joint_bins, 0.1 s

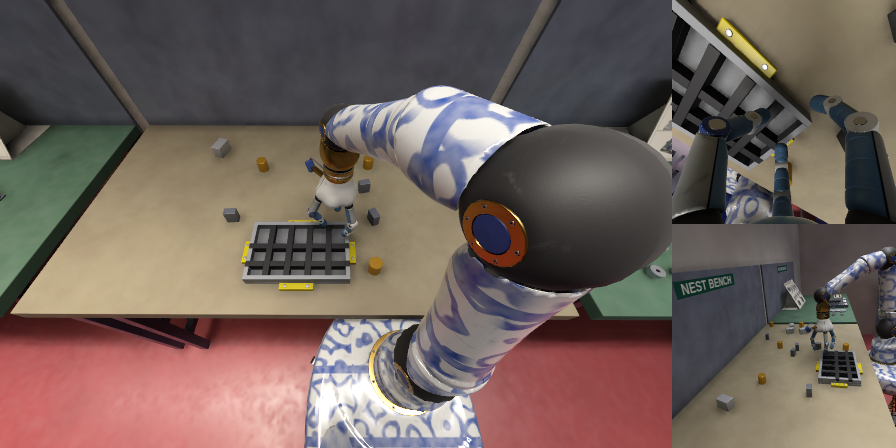R joints -28 2 -4 117 4 61 99, 371 155 918, -4 5 -100, 22 -97 -6, 58, tips 0 -26 146, 42 18 149, -36 16 149. Torso joints 402. Base. Head 0 55. Camera 13 151 1416, 57 0 -82, 0 -100 0

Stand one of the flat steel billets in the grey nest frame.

132 131 127 122 126 132 94 73 128 128 128 123 127 127 130 127 127 128 128 128 128 128 128
